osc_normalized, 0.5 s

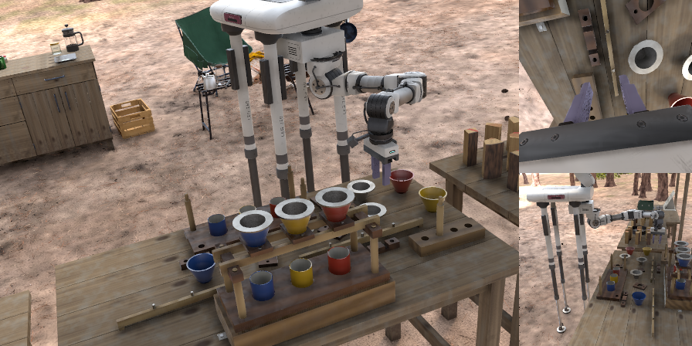R 767 -221 230, -2 0 -100, -99 16 2, 41. Base. Camera 1856 -1211 1010, -79 43 -45, 52 84 -12

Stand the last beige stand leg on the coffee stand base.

[0.510, 0.497, -0.090, 0.002, 0.004, -0.063, 0.26, 0.000, 0.000, 0.000]
